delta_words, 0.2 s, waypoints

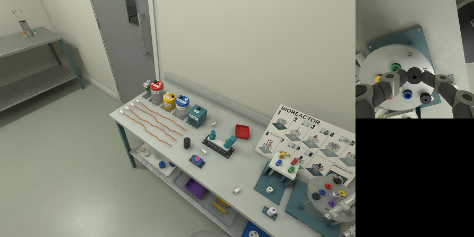R 623 664 208, -1 100 0, -87 -1 -49, 20, tips 0 -23 175, 30 126 156, 0 20 177, -30 126 156. Base. Camera 878, 0 72 70, 100 0 0

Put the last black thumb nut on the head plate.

R right 20 down 22 near 14 ccw 1 close 15t500515495i500500500m500478491r500500500 B501500500
